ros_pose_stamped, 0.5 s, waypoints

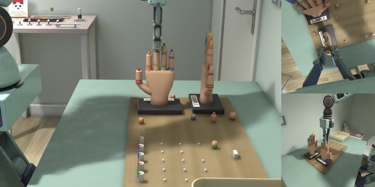R 419 327 232, 0 0 -100, 7 -100 0, 16. Base. Camera 456 -952 546, -6 93 -35, 100 7 0
pose: {position: {x: 0.4187, y: 0.3270, z: 0.2318}, orientation: {x: 0.999, y: 0.035, z: -0.001, w: 0.001}}
gripper: {position: 0.0161}
base: {forward: 0.0000, left: 0.0000, turn_left: 0.000}

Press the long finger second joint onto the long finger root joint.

pose: {position: {x: 0.4188, y: 0.3271, z: 0.2134}, orientation: {x: 0.999, y: 0.035, z: -0.001, w: 0.002}}
gripper: {position: 0.0000}
base: {forward: 0.0000, left: -0.0001, turn_left: 0.000}
